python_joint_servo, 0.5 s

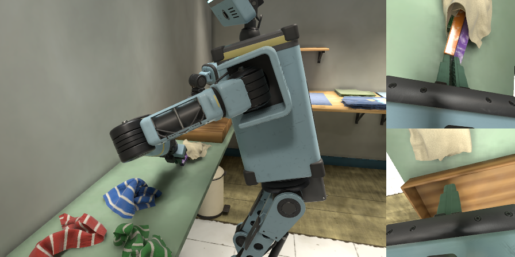R joints 114 76 -116 128 81 -75 -38, 343 -354 119, 1 0 -100, 100 0 1, 0. L joints 84 29 -106 110 66 -33 -5, 349 -34 30, -1 -65 -76, -100 1 0, 6. Torso joints 485. Base. Camera -40 988 548, 28 -90 -32, -96 -28 -3
right.servo_j([1.987, 1.329, -2.017, 2.228, 1.406, -1.312, -0.661])
right.gripper.move(0.000)
left.servo_j([1.467, 0.514, -1.846, 1.927, 1.151, -0.573, -0.084])
left.gripper.move(0.006)
torso.move(0.485)
base.move(0.000, 0.000, 0.000)

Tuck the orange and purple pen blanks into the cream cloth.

right.servo_j([1.990, 1.331, -2.015, 2.231, 1.407, -1.314, -0.661])
left.servo_j([1.433, 0.536, -1.862, 1.896, 1.221, -0.377, -0.204])
left.gripper.move(0.008)
